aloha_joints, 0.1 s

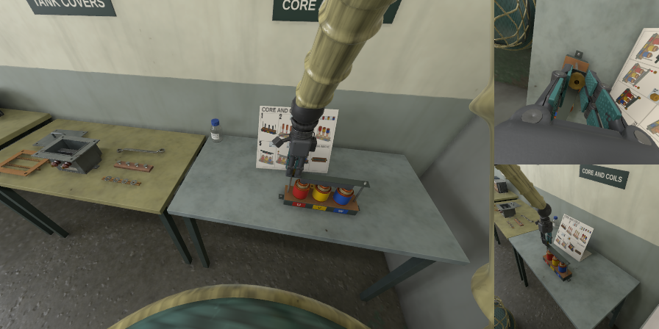R joints 153 -15 9 116 14 -35 91, 638 -59 166, 0 -1 -100, 100 4 0, 26. Torso joints 477. Base. Camera 131 14 642, 72 13 -68, 18 -98 0
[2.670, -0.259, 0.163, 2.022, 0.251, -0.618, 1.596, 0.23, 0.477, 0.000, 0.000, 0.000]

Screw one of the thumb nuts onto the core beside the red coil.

[2.666, -0.260, 0.165, 2.020, 0.250, -0.618, 1.808, 0.18, 0.477, 0.000, 0.000, 0.000]
